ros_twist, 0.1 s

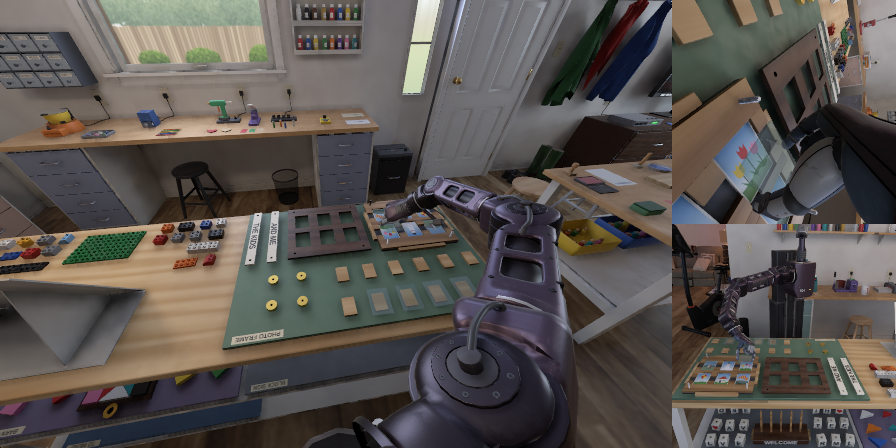R 447 -571 66, 37 -31 -88, 51 86 -9, 35, tips 13 5 105, 12 71 105, 5 36 58, -8 34 52, -18 34 46. Base. Camera 116 -57 565, 59 -48 -65, -63 -77 0

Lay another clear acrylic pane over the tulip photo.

twist: {linear: {x: 0.000, y: 0.003, z: -0.068}, angular: {x: 0.00, y: 0.00, z: 0.00}}
gripper: {position: 0.021}
thumb: {thumb_x: 0.000, thumb_y: 0.000, thumb_z: 0.000}
index: {index_x: 0.000, index_y: 0.000, index_z: 0.000}
middle: {middle_x: 0.000, middle_y: 0.000, middle_z: 0.000}
ring: {ring_x: 0.000, ring_y: 0.000, ring_z: 0.000}
little: {little_x: 0.000, little_y: 0.000, little_z: 0.000}
cmd_vel: {linear: {x: 0.000, y: 0.000}, angular: {z: 0.00}}
